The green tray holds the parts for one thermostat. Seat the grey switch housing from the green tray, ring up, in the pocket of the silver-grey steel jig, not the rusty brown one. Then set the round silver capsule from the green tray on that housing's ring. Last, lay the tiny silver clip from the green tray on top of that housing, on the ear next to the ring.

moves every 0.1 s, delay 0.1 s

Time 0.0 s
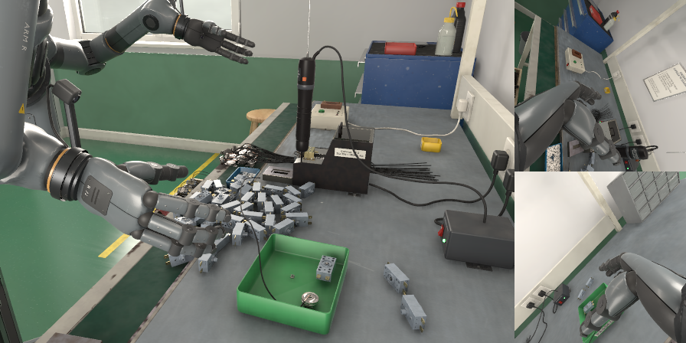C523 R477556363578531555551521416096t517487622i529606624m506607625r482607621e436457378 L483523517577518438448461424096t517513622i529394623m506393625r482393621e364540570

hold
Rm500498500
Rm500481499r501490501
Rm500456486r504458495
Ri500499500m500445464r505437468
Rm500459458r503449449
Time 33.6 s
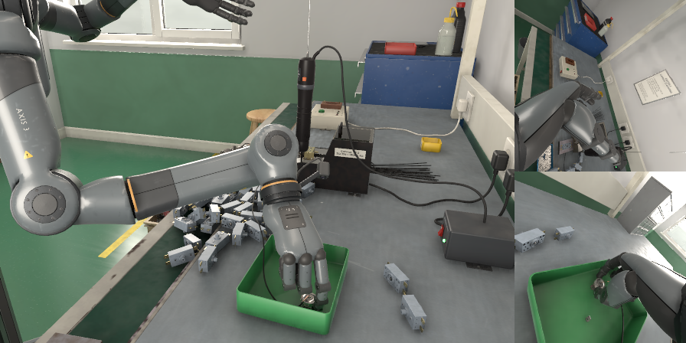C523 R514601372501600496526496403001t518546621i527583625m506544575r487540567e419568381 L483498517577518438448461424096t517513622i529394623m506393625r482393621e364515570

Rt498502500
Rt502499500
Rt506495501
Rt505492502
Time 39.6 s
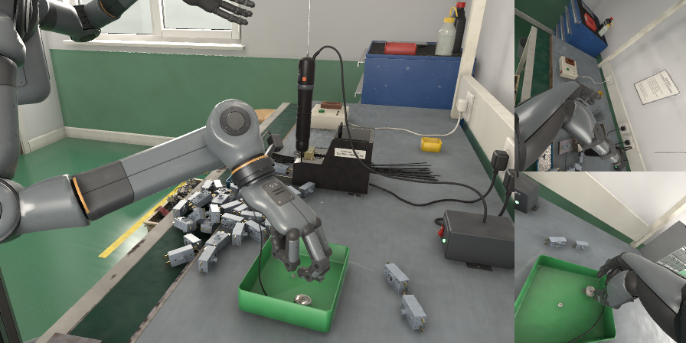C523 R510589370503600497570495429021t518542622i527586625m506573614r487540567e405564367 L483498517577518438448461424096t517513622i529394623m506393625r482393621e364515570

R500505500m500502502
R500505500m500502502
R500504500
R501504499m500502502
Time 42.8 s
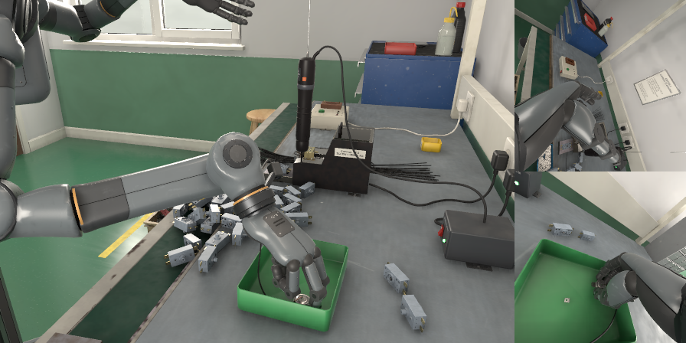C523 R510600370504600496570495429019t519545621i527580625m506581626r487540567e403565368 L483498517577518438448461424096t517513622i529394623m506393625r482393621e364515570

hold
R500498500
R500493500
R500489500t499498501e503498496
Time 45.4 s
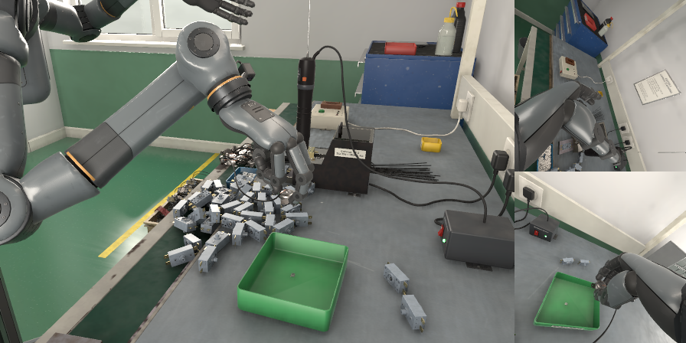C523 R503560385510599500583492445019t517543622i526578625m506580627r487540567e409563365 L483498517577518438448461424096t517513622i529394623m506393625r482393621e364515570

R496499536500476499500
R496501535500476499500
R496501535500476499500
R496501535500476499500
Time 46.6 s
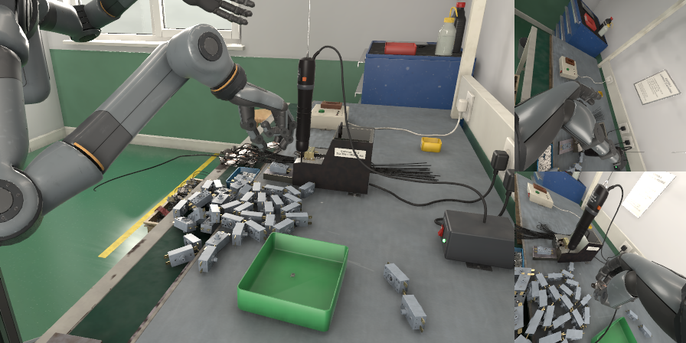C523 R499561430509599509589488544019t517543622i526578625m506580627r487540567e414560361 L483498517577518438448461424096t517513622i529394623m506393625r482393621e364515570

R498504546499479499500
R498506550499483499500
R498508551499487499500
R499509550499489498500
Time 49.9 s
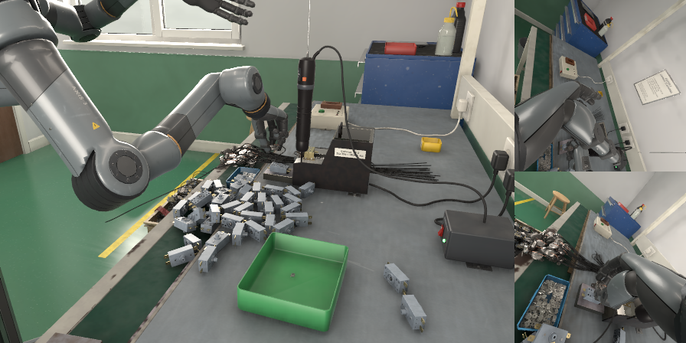C523 R501585486509599510555487582019t517543622i526578625m506580627r487540567e438562386 L483498517577518438448461424096t517513622i529394623m506393625r482393621e364515570

R483517499
R490517500
R496517500
R501511499
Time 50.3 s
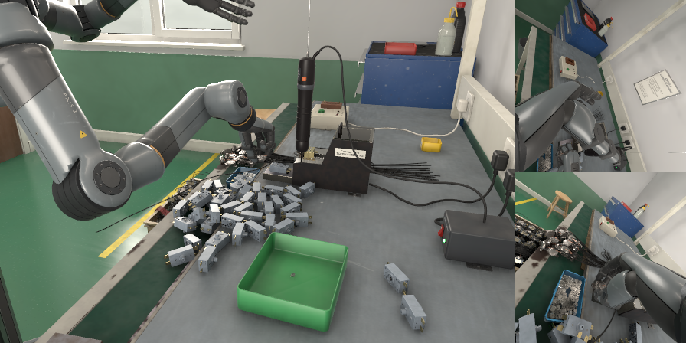C523 R495592486509599510555487582019t517543622i526578625m506580627r487540567e433564385 L483498517577518438448461424096t517513622i529394623m506393625r482393621e364515570

R504506498
R505502498
R505500498
R505499498
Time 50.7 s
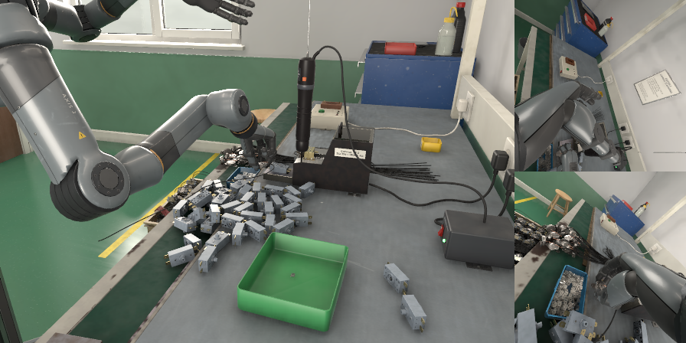C523 R497595485508599510555487582019t517543622i526578625m506580627r487540567e433564385 L483498517577518438448461424096t517513622i529394623m506393625r482393621e364515570

R504500498
R503501499
R502501499
Rt502502500
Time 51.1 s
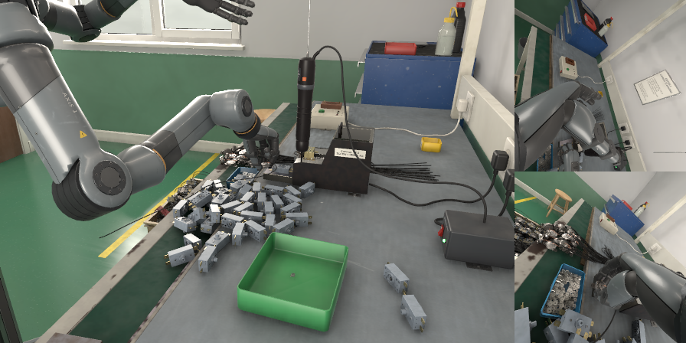C523 R498595484508599510555487582019t517543622i526578625m506580626r487540567e434563385 L483498517577518438448461424096t517513622i529394623m506393625r482393621e364515570

R501501499t503504499
Rt504507498
hold
R501501499t500507497
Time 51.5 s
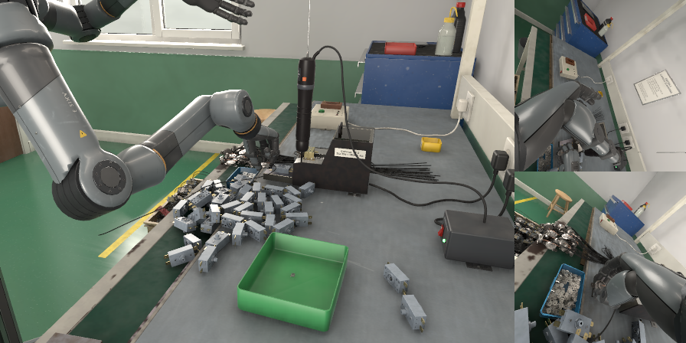C523 R498595484509599510555487583019t519543622i526579625m506579626r487540567e434563385 L483498517577518438448461424096t517513622i529394623m506393625r482393621e364515570

Rt498506498m500498500
hold
hold
hold
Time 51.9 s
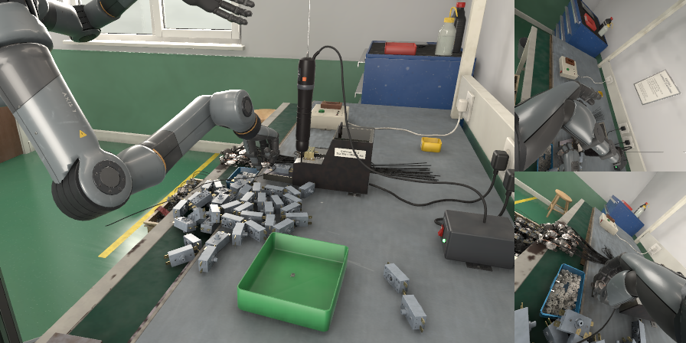C523 R498595484509599510555487583019t518544622i526579625m506580626r487540567e434563385 L483498517577518438448461424096t517513622i529394623m506393625r482393621e364515570

hold
hold
hold
hold
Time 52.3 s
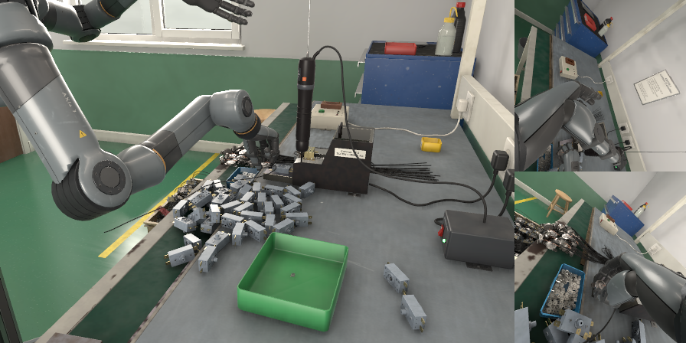C523 R498595484509599510555487583019t518544622i526579625m506580627r487540567e434563385 L483498517577518438448461424096t517513622i529394623m506393625r482393621e364515570

hold
hold
hold
hold
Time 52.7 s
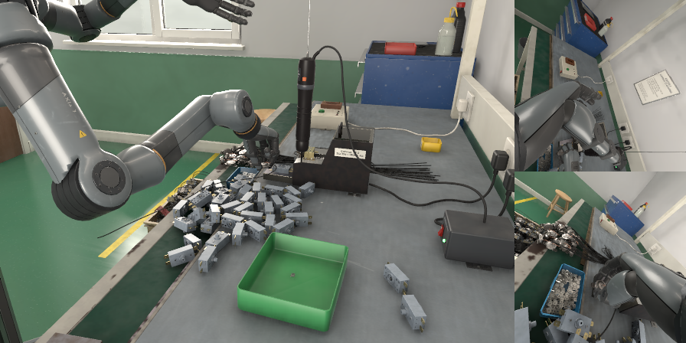C523 R498595484509599510555487583019t518544622i526579625m506580627r487540567e434563385 L483498517577518438448461424096t517513622i529394623m506393625r482393621e364515570

hold
hold
hold
hold
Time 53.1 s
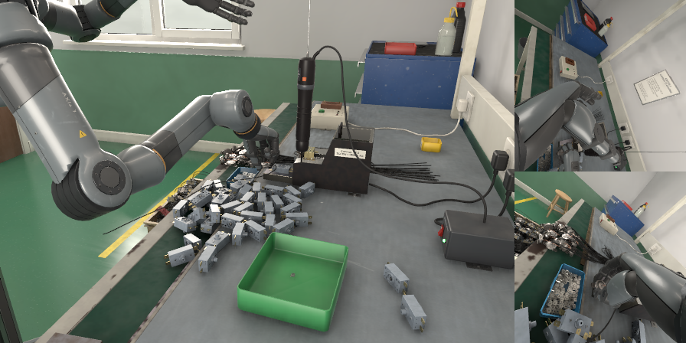C523 R498595484509599510555487583019t518544622i526579625m506580627r487540567e434563385 L483498517577518438448461424096t517513622i529394623m506393625r482393621e364515570

hold
hold
hold
hold
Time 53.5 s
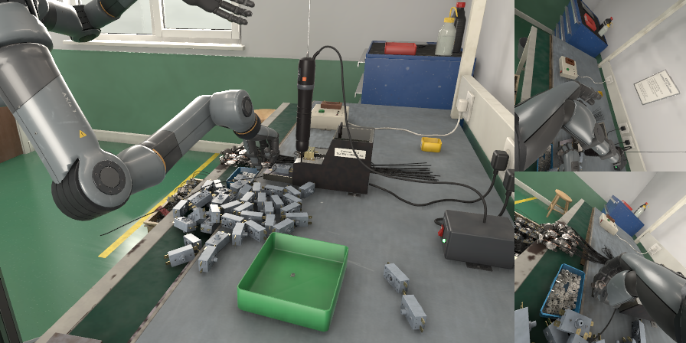C523 R498595484509599510555487583019t518544622i526579625m506580627r487540567e434563385 L483498517577518438448461424096t517513622i529394623m506393625r482393621e364515570

hold
hold
hold
hold
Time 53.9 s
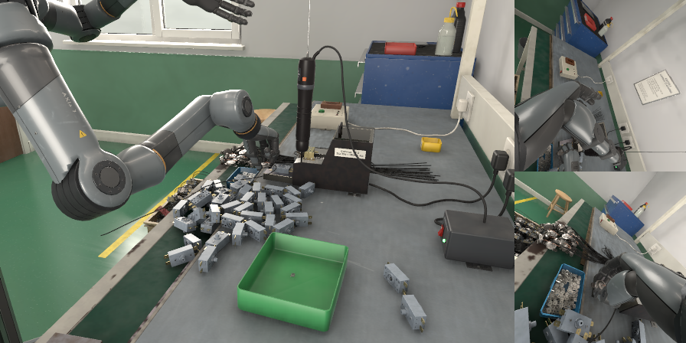C523 R498595484509599510555487583019t518544622i526579625m506580627r487540567e434563385 L483498517577518438448461424096t517513622i529394623m506393625r482393621e364515570

R500497500
R500493500
R502485501
R505478502t500500499
R512477503t500498500
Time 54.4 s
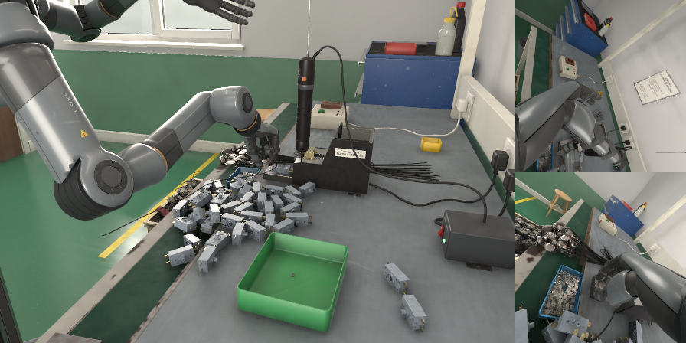C523 R499591485508599510555487582019t518544622i526579625m506580627r487540567e436562385 L484498517576518438448461424096t517513622i529394623m506393625r482393621e364515570

R519479504t500497500
R518484504t500499499m500498500
R513490503t500503499i500498500
R506495501t500504499
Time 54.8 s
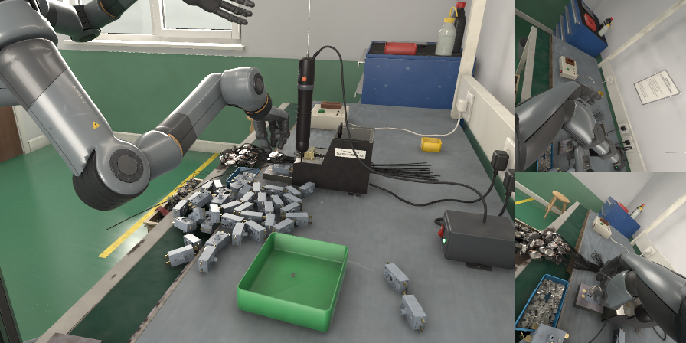C523 R506583486508599510555487582020t518542622i526577625m506578627r487540567e442559388 L484498517577518438448461424096t517513622i529394623m506393625r482393621e364515570

Rt500503500
Rt500501500
hold
hold
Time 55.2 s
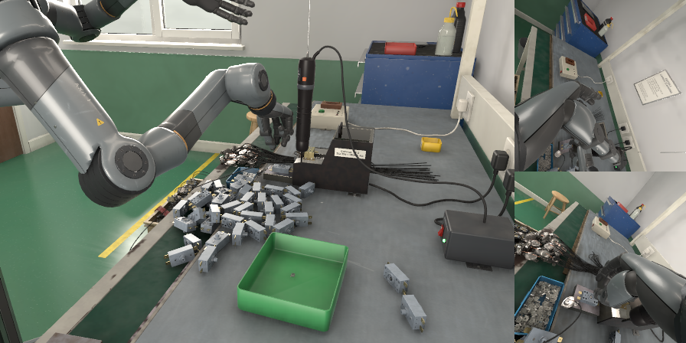C523 R507582486508599510555487582016t518545621i526576625m506578627r487540567e443559388 L483498517577518438448461424096t517513622i529394623m506393625r482393621e364515570

hold
hold
hold
hold
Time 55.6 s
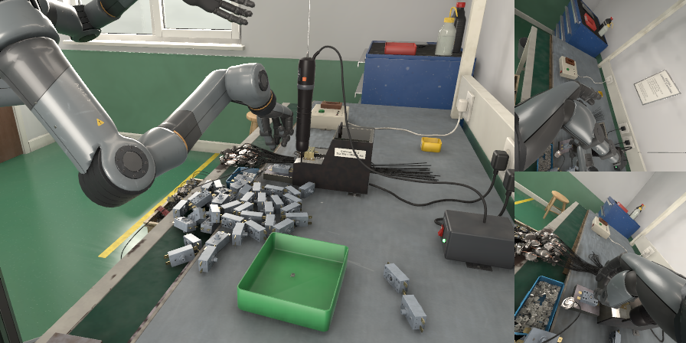C523 R507582486508599510555487582016t518544621i526576625m506578627r487540567e443559388 L483498517577518438448461424096t517513622i529394623m506393625r482393621e364515570

hold
hold
hold
hold
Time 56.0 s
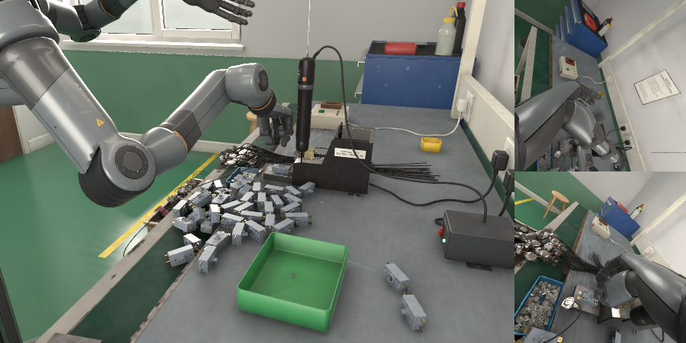C523 R507582486508599510555487582016t518544621i526576625m506578627r487540567e443559388 L483498517577518438448461424096t517513622i529394623m506393625r482393621e364515570

hold
hold
hold
hold
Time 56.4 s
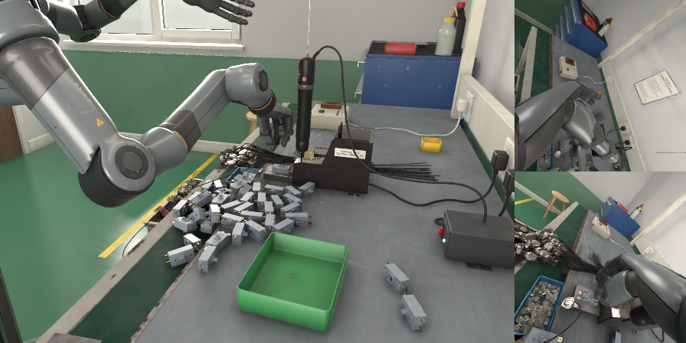C523 R507582486508599510555487582016t518544621i526576625m506578627r487540567e443559388 L483498517577518438448461424096t517513622i529394623m506393625r482393621e364515570

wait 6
Rt499496502i500502500m500502499
Ri501506500m500504499
Ri501506500
Rt500499500i501506500m500504499
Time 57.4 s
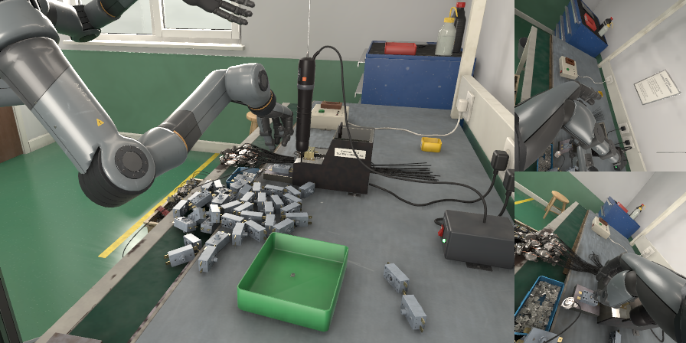C523 R507582486508599510555487582023t517541623i527580625m506580626r487540567e443559388 L483498517577518438448461424096t517513622i529394623m506393625r482393621e364515570

Ri500505500m500504499
Rm500505499
Rm500504500
Rm500503500
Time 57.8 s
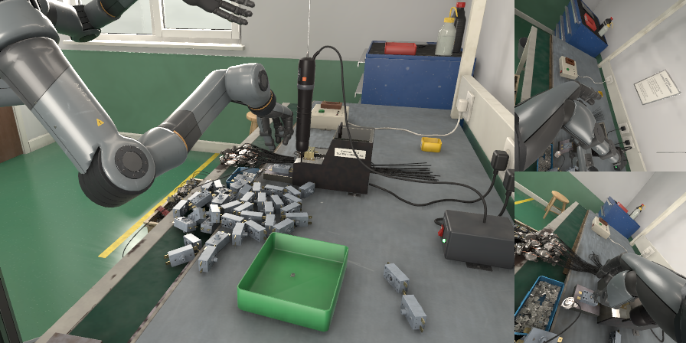C523 R507582486508599510555487582029t517541623i527586625m506587625r487540567e443559388 L483498517577518438448461424096t517513622i529394623m506393625r482393621e364515570

hold
hold
R497501500498501497500
R493503501496501494500
R486505502493501489500
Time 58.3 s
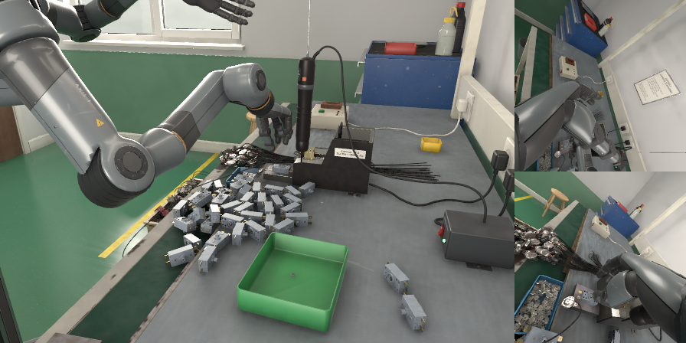C523 R506583486513599507555487582030t517541623i527586625m506588625r487540567e442560388 L483498517577518438448461424096t517513622i529394623m506393625r482393621e364515570

R481507502490502484500
R478508503488503481500
R477510503488503480500
R479512504488502480500
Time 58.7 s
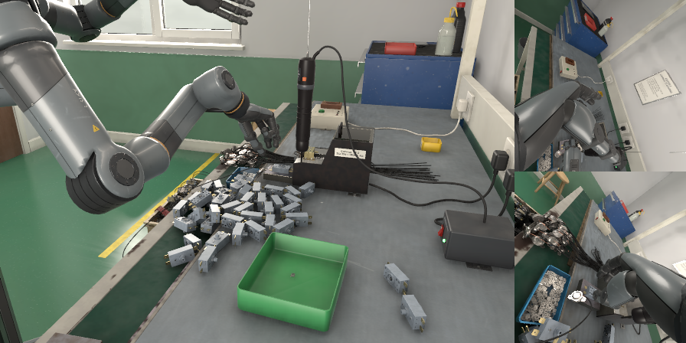C523 R499585487534594493555486582030t517541623i527586625m506588625r487540567e438562389 L483498517577518438448461424096t517513622i529394623m506393625r482393621e364515570

R482515503487502480500
R485518504487502481500
R488518504489502482500
R491514504492502486500
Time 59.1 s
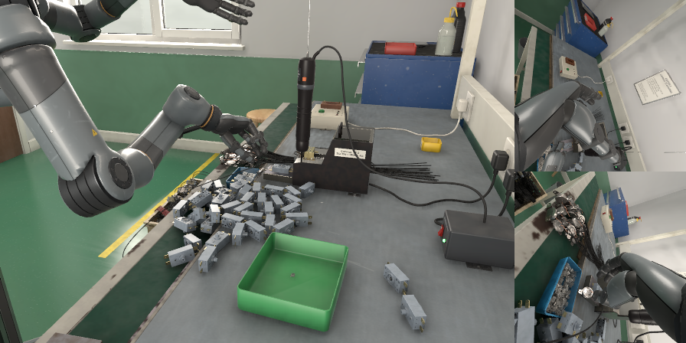C523 R492591488558577475554486583030t517541623i527586625m506588625r487540567e433565392 L483498517577518438448461424096t517513622i529394623m506393625r482393621e364515570

R495509502495501491500
R498505501
R500502500499500499500
hold
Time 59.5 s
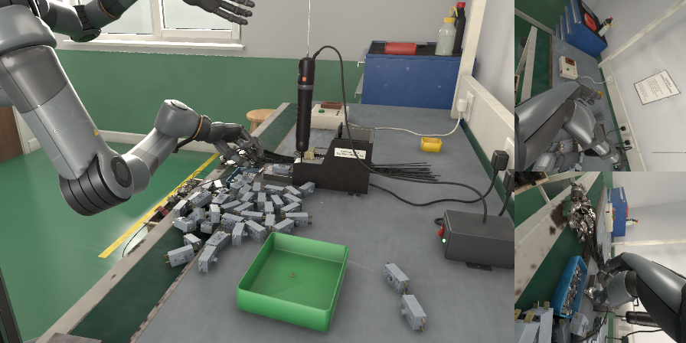C523 R491595488566568469554485583030t517541623i527586625m506588625r487540567e432566395 L483498517577518438448461424096t517513622i529394623m506393625r482393621e364515570

hold
R502503498498500501500
R505506496497501501500
R508508494497501500500
R508509494497501500500e505497499
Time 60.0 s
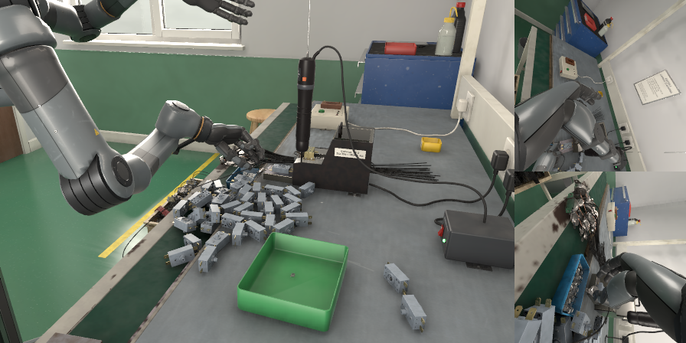C523 R492596487566568467554488583030t517541623i527586625m506588625r487540567e432566395 L483498517577518438448461424096t517513622i529394623m506393625r482393621e364515570

R507508495
R505507496
R504506496
R504505496
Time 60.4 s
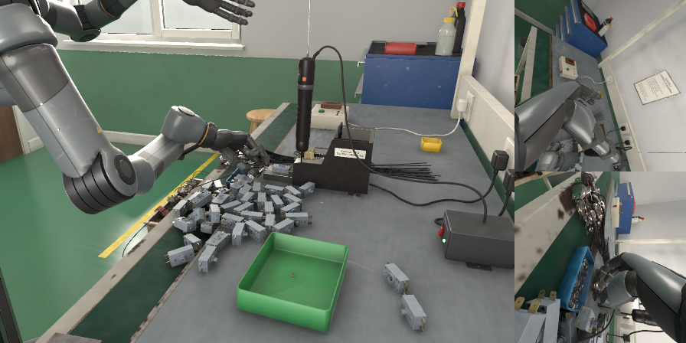C523 R495600485565567465555490583030t517541623i527586625m506588625r487540567e433565394 L483498517577518438448461424096t517513622i529394623m506393625r482393621e364515570

hold
hold
hold
Rm500499500
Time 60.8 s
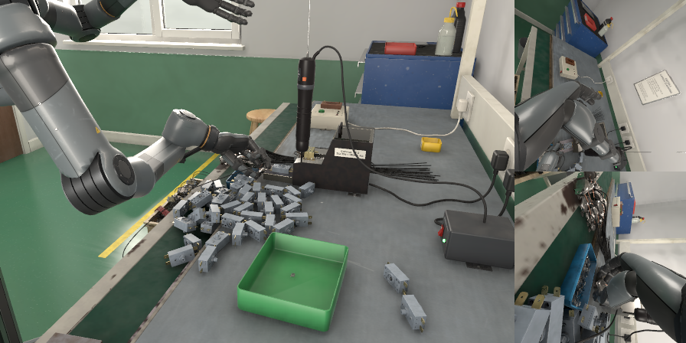C523 R495600484566567465555489583030t517541623i527586625m506588625r487540567e433565394 L483498517577518438448461424096t517513622i529394623m506393625r482393621e364515570

Rt501504499i499493500m500494500
Ri499492500
R501501499499500501500i499493500
Ri499493500
Rt500502499i499493500
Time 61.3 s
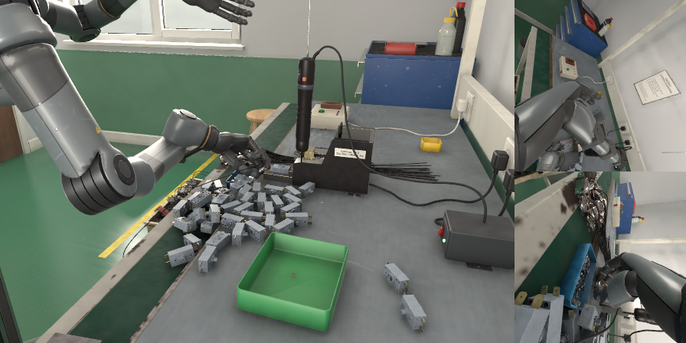C523 R496600484566567465554490583022t518543622i526579625m506584624r487540567e434565394 L483498517577518438448461424096t517513622i529394623m506393625r482393621e364515570

hold
hold
Rt501501499
hold
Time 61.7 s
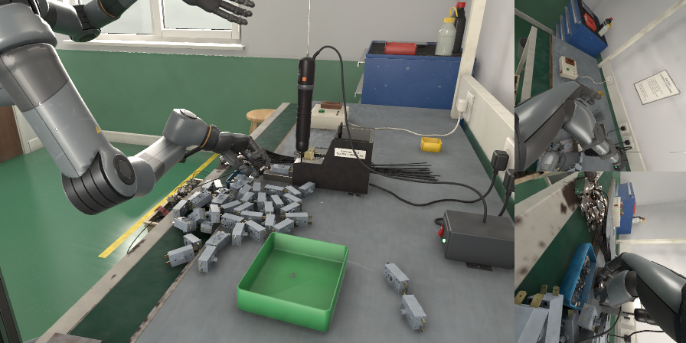C523 R496600484566567465554490583017t518545621i526573625m506584624r487540567e434565394 L483498517577518438448461424096t517513622i529394623m506393625r482393621e364515570

hold
Rt501502499
hold
Rt500503499
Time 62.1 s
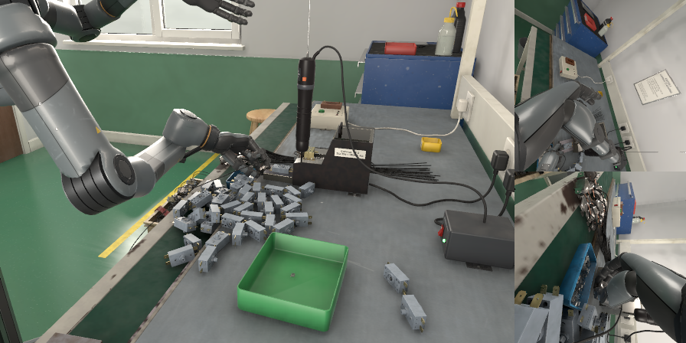C523 R496600484566567465554490583016t519546620i526572625m506584624r487540567e434565394 L483498517577518438448461424096t517513622i529394623m506393625r482393621e364515570

hold
Rt499502500
Rt499500500
Rt498499501
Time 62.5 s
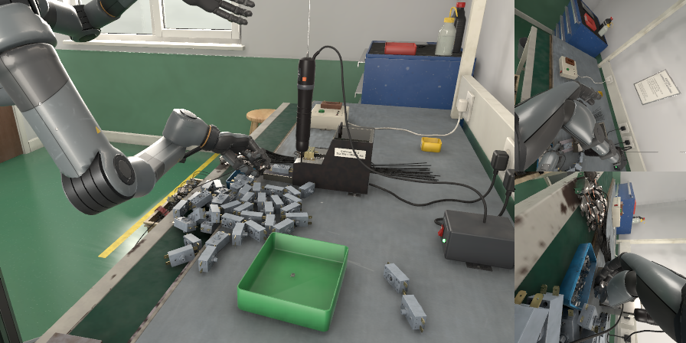C523 R496600484566567465554490583015t519547620i526572625m506584624r487540567e434565393 L483498517577518438448461424096t517513622i529394623m506393625r482393621e364515570

Rt498498501
Rt499497501
hold
Rt501498501
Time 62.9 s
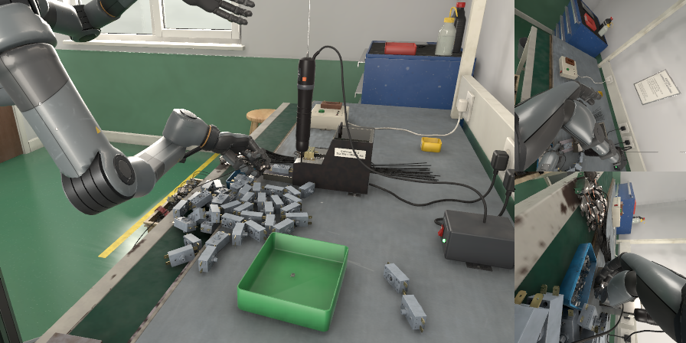C523 R496600484566567465554490583017t517545621i526572625m506584624r487540567e434565394 L483498517577518438448461424096t517513622i529394623m506393625r482393621e364515570

Rt501500500
hold
hold
hold
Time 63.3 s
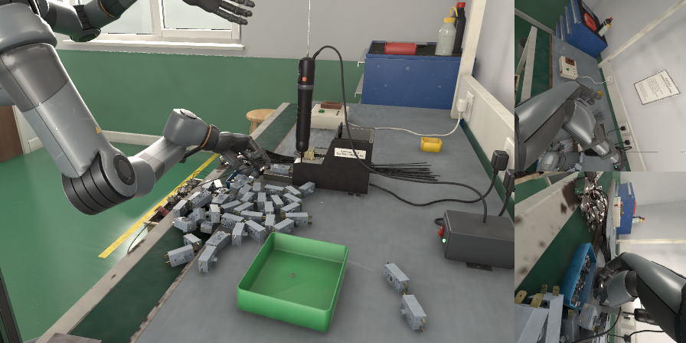C523 R496600484566567465554490583018t518544622i526572625m506584624r487540567e434565394 L483498517577518438448461424096t517513622i529394623m506393625r482393621e364515570

hold
hold
Rt500498501i501506500m500502500
Rm500503500
Ri501506500m500504500
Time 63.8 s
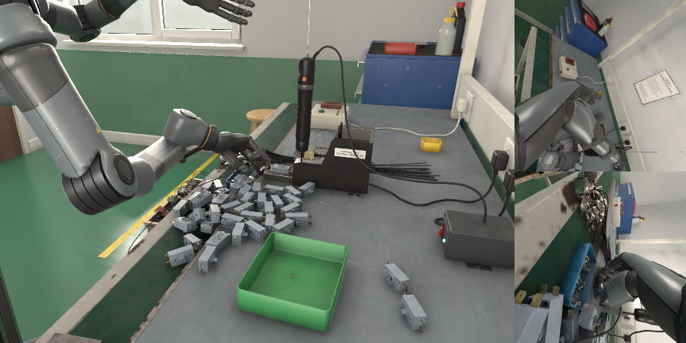C523 R496600484566567465555490583020t518543622i526575625m506585624r487540567e433565393 L483498517577518438448461424096t517513622i529394623m506393625r482393621e364515570

Ri501506500m500504500
Ri501505500m500504501
Rm500502501
Rm500501501
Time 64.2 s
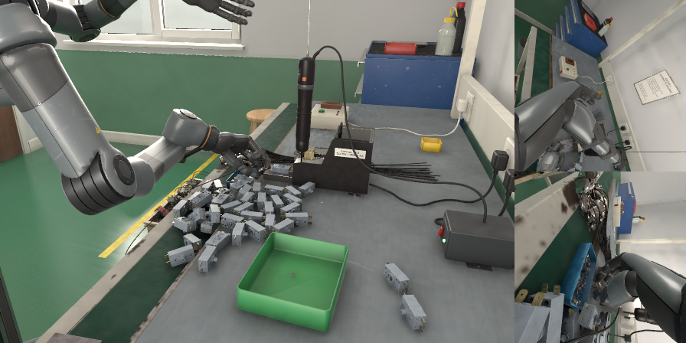C523 R495600484565567465555490583026t518542623i527582625m506587624r487540567e433565393 L483498517577518438448461424096t517513622i529394623m506393625r482393621e364515570

Rm500500501
Rm500499501
Rm500498501
Rm500498501
